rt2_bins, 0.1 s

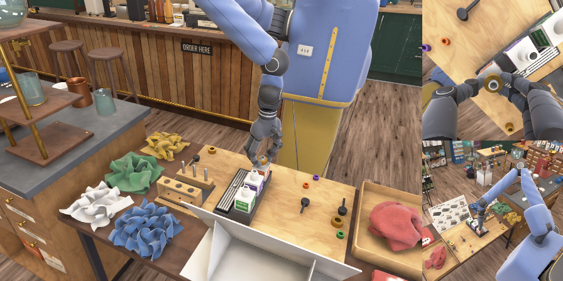R 630 -63 137, 2 0 -100, 75 -66 2, 27, tips 0 -26 176, 15 24 178, -15 23 177. Base. Camera 1486 165 803, -74 -38 -56, -45 89 -1

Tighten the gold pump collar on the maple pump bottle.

0 128 128 128 129 127 92 236 128 129 127 128 127 127 128 127 128 128 128 128
